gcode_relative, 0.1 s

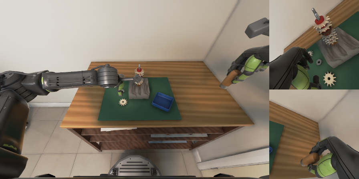R 370 -360 1109, 0 1 -100, 91 -41 0, 19, tips 14 29 124, 24 65 126, 6 60 124, -10 43 56, -22 42 51. L 467 68 929, 3 -3 -100, -100 0 -3, 22, tips 16 -22 107, 16 -74 108, 6 -44 74, -9 -40 65, -21 -39 59. Base. Head 0 49. Camera 100 -2 1349, 66 0 -75, 0 -100 0

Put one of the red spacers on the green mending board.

T1 G91 G1 X0.0 Y0.0 Z0.0 A0.0 B0.0 C0.0 S4.3
T2 G91 G1 X3.4 Y-3.5 Z22.4 A-1.1 B0.4 C0.0 S18.5
T2 M100 (thumb) 0.6 -1.3 0.2
